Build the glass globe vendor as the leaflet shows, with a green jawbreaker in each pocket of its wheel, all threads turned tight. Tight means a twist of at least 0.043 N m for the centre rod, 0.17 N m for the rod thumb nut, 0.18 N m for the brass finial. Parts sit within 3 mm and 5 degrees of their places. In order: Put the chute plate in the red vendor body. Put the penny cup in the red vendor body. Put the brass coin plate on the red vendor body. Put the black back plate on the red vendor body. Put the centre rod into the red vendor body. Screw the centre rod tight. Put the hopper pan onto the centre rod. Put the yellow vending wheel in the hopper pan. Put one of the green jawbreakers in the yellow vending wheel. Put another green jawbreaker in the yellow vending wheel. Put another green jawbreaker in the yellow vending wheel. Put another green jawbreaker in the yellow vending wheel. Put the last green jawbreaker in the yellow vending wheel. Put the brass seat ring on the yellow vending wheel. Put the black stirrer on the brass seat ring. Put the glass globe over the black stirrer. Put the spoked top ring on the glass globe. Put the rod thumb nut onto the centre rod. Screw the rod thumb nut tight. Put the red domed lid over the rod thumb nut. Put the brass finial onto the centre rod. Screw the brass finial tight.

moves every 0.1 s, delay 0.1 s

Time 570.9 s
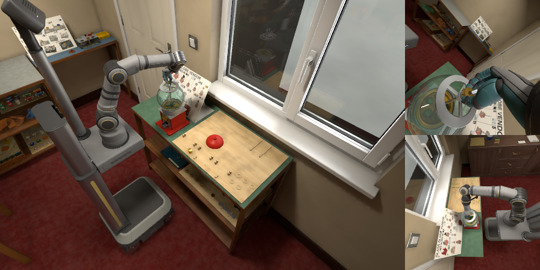C547 R450696532500600502434498575017t513523605i520552605m505554605e403643474

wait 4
Rt501511497i499494498m500494497
Rt501513497m500493497
Rt501514496i498493498m500492497
Rt501510498i499495499m501495498
Rt501511497i499494498m500494498
Rt501513496m500493497
Rt501514496i498493497m500492497
R500500499500504500500
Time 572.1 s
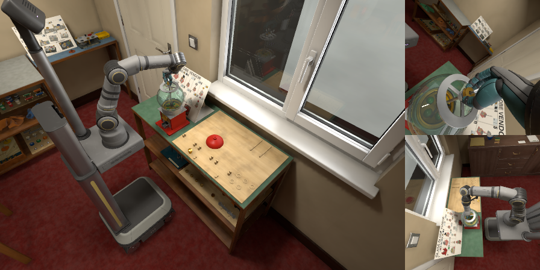C547 R451696532500600502434498575016t512524604i520552605m505554605e403643474

R500500500500524500500
R500500500500546500500i499493498
R500500500500564500500
R500500500501573500500
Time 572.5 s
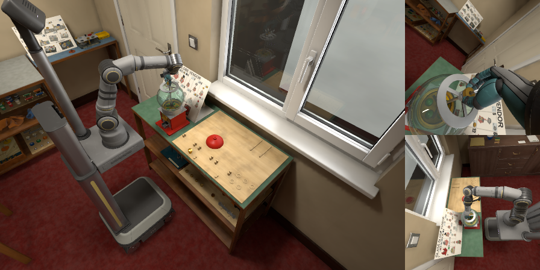C547 R450697532501600501467499594016t512524604i520551605m506554605e394640470

R500500500501576500500
R501500500501577499500
R501500501501574499500e449500495
R501499501501571498500t504513496e454504509
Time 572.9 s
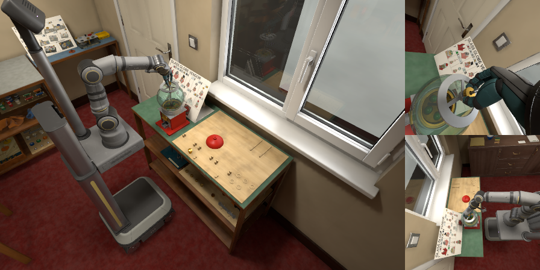C547 R450697532501600499548500588016t511524604i520552605m506555605e376638465

R501500501501569498500
R501500501501569498500e471508532
R502500501500571499500
R502499501500574498500e491512552
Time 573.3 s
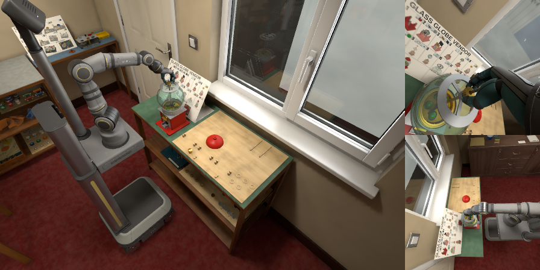C547 R451697532501600499598500522016t513525604i520552605m506555605e366639473

R502498500500577498500e495520567
R502499500500578498500
R502500500499578499500
R502501500499578500500
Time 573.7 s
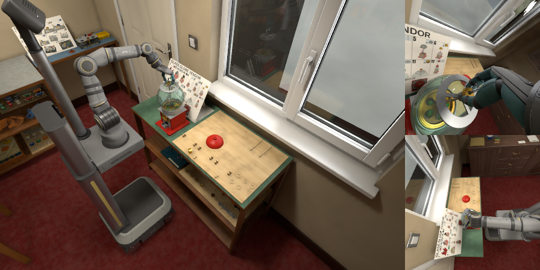C547 R451696532501600498586498450017t513524604i520552605m506555605e365647495

R502502500499565501500
R501502500499542501500
hold
hold
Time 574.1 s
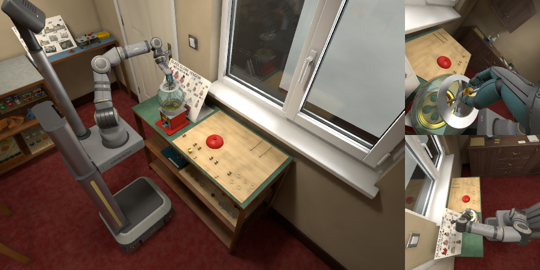C547 R451697532500600497545497411016t513524604i520552605m506555605e373658511

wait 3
Rt501507498i499496499m499495498
Rt500499500i500499500m500499500
Ri500501500m500501500
Rt500499500i500502500m500502500
Rt500498500i500502500m500502500
Rt500497500i500503500m500503500
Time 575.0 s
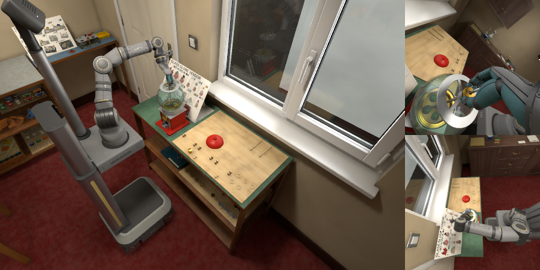C547 R451697532499600497545498411020t513522604i520554606m506557605e374658511

R501500499t500494500i500509499m500506499
Ri499508499
Ri499505500m500503500
hold
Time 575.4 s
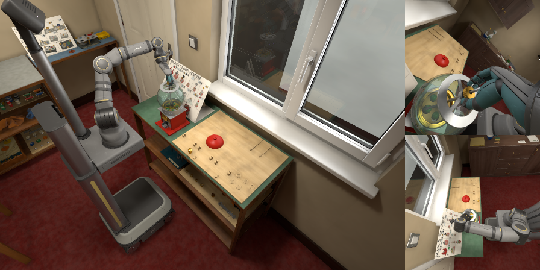C547 R451697532499600497545498411032t513517604i520562605m506562605e373658511

R501499499501488500500
R501499500501465500500e478476470
R500498499501444500500
R499498499500431500500
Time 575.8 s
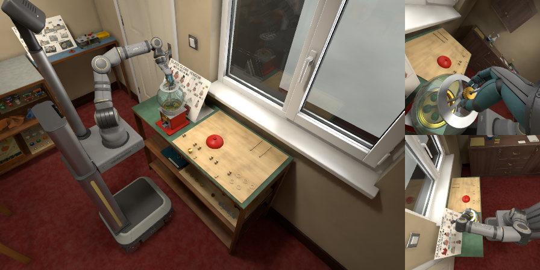C547 R451697532500600498561498421034t513516604i520563605m506563605e368652504

R499501499500426500500
R499504500500425501500e498467420
R499506500500426501500e504478431
R499506500499427501500e508486445
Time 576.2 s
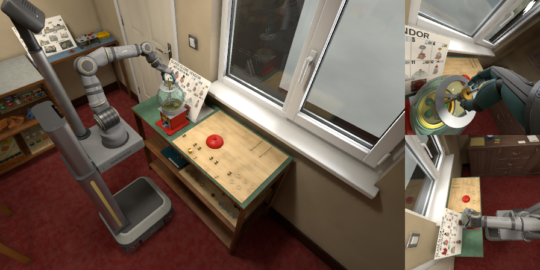C547 R451695532501600499599499489034t513516604i520563605m506563605e365641479

R500504500500428500500e514490456
R502502499500429499500
R503501499501430499500
R503500499501428500500
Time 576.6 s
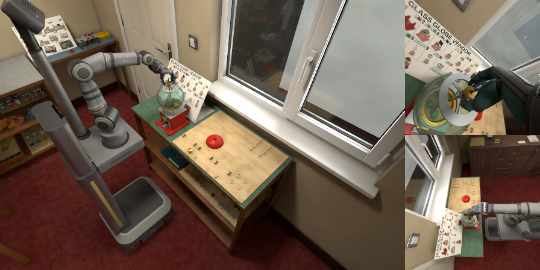C547 R450697532500600499571501570034t513516604i520563605m506563605e371638467

R503499500501426500500
R503498501502423500500
R503497501502422500500t500502500i500497500m500497500
R502497501502421501500t500505500i500495500m500495500
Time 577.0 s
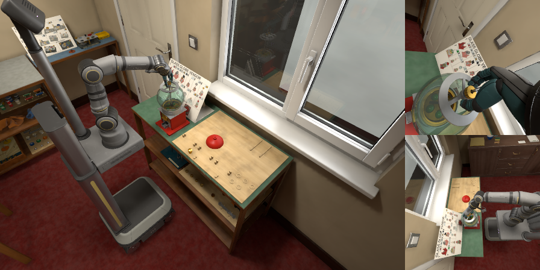C547 R451697532501600498498502600033t513517604i520562605m506562605e387638468

R502497500501425501500i500495500m500495500
R502498499501445501500t500504500i500495500m500495500
Rt500503500i500495500m500495500
Rt500503500i500495500m500495500
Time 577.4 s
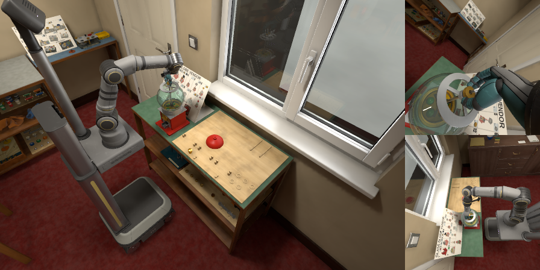C547 R451697532501600500439501580022t513521604i520556606m506556605e403643473

R500498499500499501500t500503500i500499500m500495500
R500499500500522501500i500498499m500498499
R500499499500546500500t501508498i500495498m500497498
R500499499500564500500t501513496i499493498m499494497
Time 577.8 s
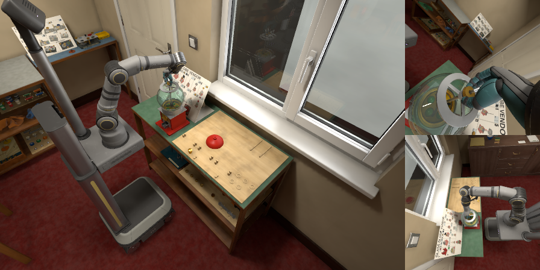C547 R451697532500600500444500583020t513522605i520554605m506554606e400642472

R500498499500573500500t502514496m499493497
R501498499501576500500t502514496i499493498m499492497
R500498499501577500500i499492498
R500498499501576499500e446500494
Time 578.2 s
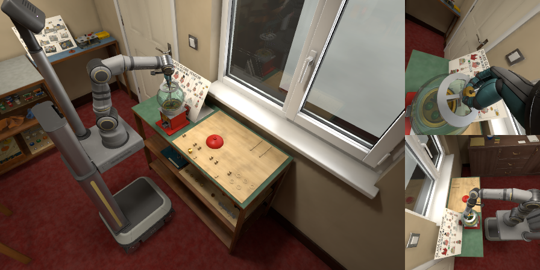C547 R451697532499600498518502598017t512524604i520553605m505554605e381638466

R500497500501574499500e451503508
R500498500501572498500
R500498500501571498500e468508532
R500498500500572498500
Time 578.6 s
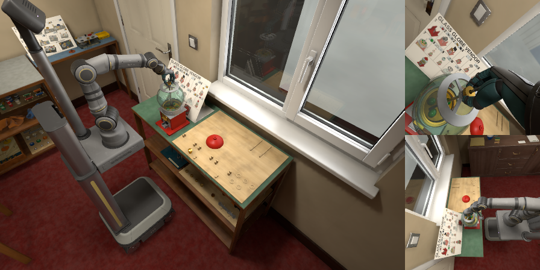C547 R451697532498600499584502555017t512525604i520554606m505555606e368639470

R501498500500574498500e486514553
R501497500499576498500
R501498500499578498500t502511497
R501499500499578499500t501506499i499496499m500496499
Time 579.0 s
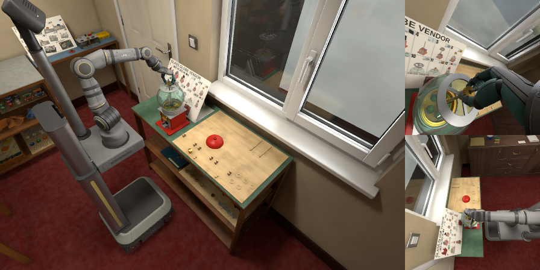C547 R451697532500600501595501468017t513525604i520554606m505555606e364644488

R501501500499578500500t499500500i500501500m500501500
R501502500499563501500t500499500i500502500
R500503500499540501500i500502500m500502500
Rt500498500i500502500m500502500
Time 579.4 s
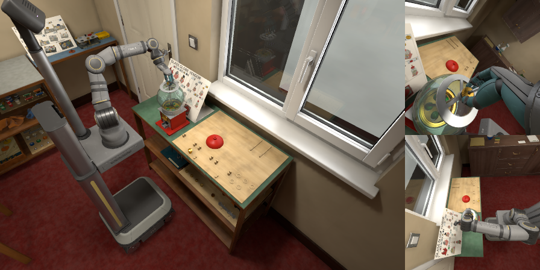C547 R451696532500600500553500415020t512523604i520555606m505556606e371656509

R500501499t500497500i500503500m500503500
R501500499500487500500t500494500i500507500m500505500
R501499499500463500500m500504499
R501498499500441500500i500503499
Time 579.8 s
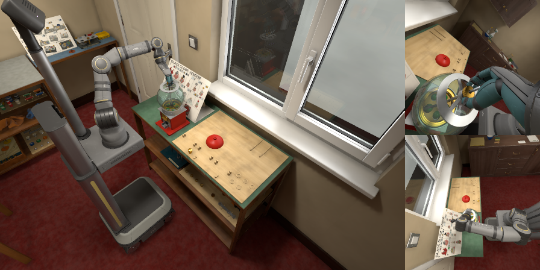C547 R451697532500600500551500414029t512519604i521561606m505560606e370655507

R500498498500429500500
R500500499500424500500
R500504500499423500500
R501506500499424500500
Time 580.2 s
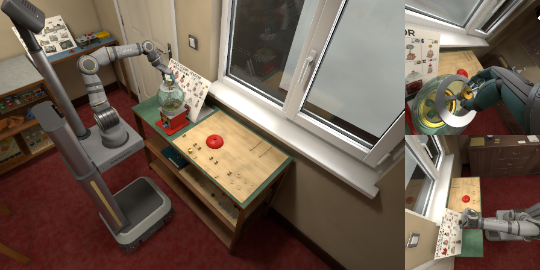C547 R451695532500600501598500482033t512517604i520562605m505562605e364642484

R501507501499426500500
R501505500499428500500
R502503499500430500500
R503501499500430499500
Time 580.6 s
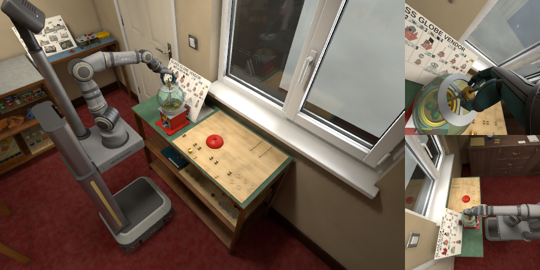C547 R450697532499600499581502558033t512517604i520562605m505562605e369638468

R503500500501428499500
R503498501502425499500
R502497502502423500500
R502497502502421500500t500504500i500497500m500496500
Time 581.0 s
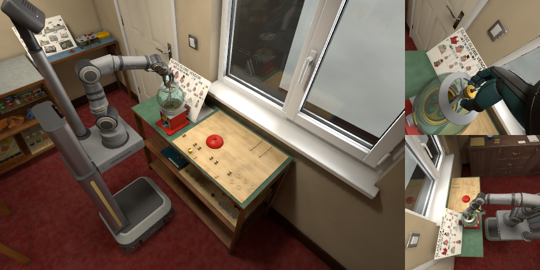C547 R451698531500600497526503597033t512517604i520562605m505562605e383638467

R502497501502421501500t500505500m500495500
R502498500502428501500t500505500i500496500e564520515
R501498499502450502500t500504500i500496500m500495500
Rt500504500m500495500
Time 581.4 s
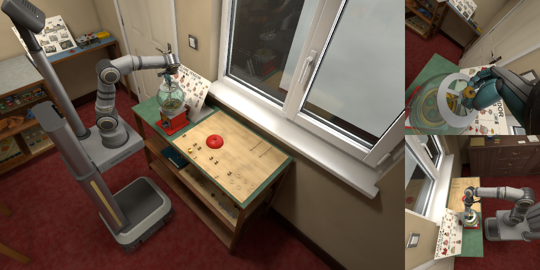C547 R451698532501600499446501584024t513521604i520559605m505557605e403643472

Rt500504500i500497500m500495500
R500498499500503500500t500499500i500497501m501500500
R500498500500527500500i500496501
R500498499500550500500i499495500
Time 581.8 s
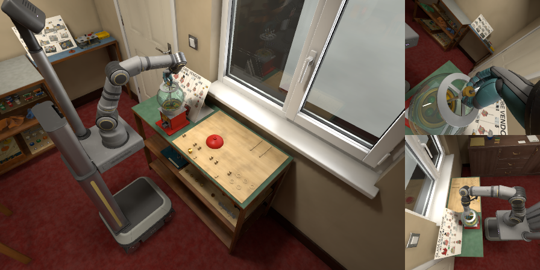C547 R451697532500600500437500578020t513522605i521555606m505555606e403643472

R500499499500567500500t500506499i499498499m500496499
R501499498500574500500t501513497i499497498m499494498
R501499499500576500500t502518495i499495497m499492497
R501499499501577499500t503516496i499494498
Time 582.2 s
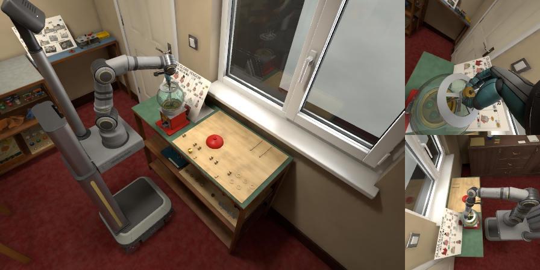C547 R451697532499600498512502599017t512524604i520554605m505554605e384638467

R500498500501575499500i499493498m500492497e446501499
R500498500501573498500t502513496
R500498501501571498500e462507522
R500498501501570498500
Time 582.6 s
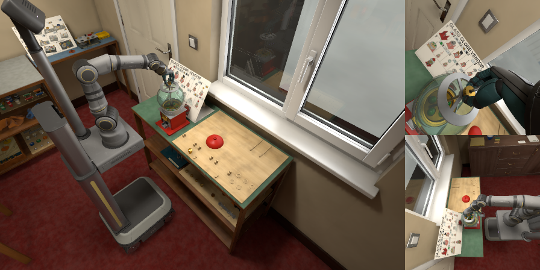C547 R451697532498600499574502567017t512525604i521555605m506555605e369638469

R501499501500572498500e481510542
R501498501500575498500e488515555
R502497501500577498500
R502498500499578498500
